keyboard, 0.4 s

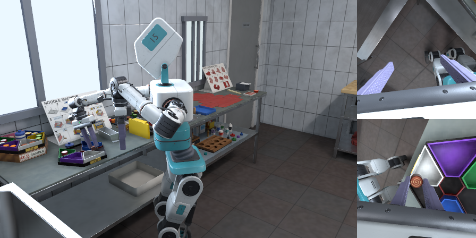R -487 683 1543, 32 94 -12, -87 34 35, 35. L -251 520 1228, 0 100 0, -16 0 99, 128. Base. Camera 1626, 0 32 95, 100 0 0

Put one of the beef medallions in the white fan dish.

R> a1 f37 s1 x1
